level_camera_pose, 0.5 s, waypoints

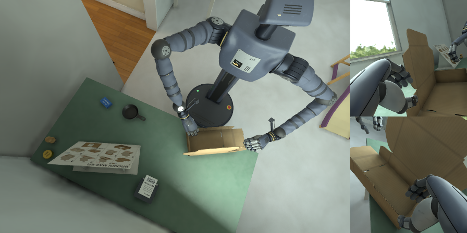R 175 1065 240, 22 97 1, 48 -10 -87, 43, tips 15 18 124, 20 76 125, 4 76 125, -12 77 122, -28 79 110. L 511 1066 149, -81 59 -6, 48 71 52, 26, tips 15 -26 124, 21 -68 125, 4 -67 125, -12 -68 122, -28 -70 109. Base. Camera 1981, 5 96 28, 100 -5 0
R544766310522597501548490413043t500500500i500500500m500500500r500500500l500500500 L628766287419559494548571552026t500500500i500500500m500500500r500500500l500500500 B500500500

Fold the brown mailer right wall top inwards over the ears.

R553773309540591511512507401043m500501500 L628764294435574485572567517026i501500500
